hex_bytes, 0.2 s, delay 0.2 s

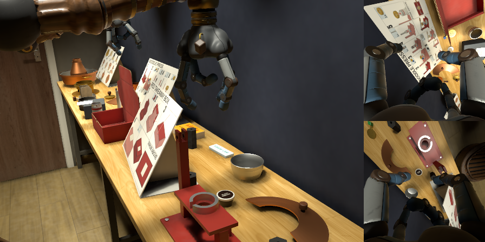R 49 240 830, 0 100 0, -60 0 80, 14, tips 0 -60 178, 45 0 179, 0 -26 114, -45 0 179. L -268 203 1678, 29 94 18, -67 33 -66, 15, tips 0 60 179, 85 0 179, 0 26 114, -85 0 179. Base. Camera 566, -2 34 94, 100 6 0

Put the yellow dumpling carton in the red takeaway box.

8078007FC800800800ED28008008008008008008008008008008008007FF8057F9800800800EC48008008008008008008008008008008008008C75BA6D6
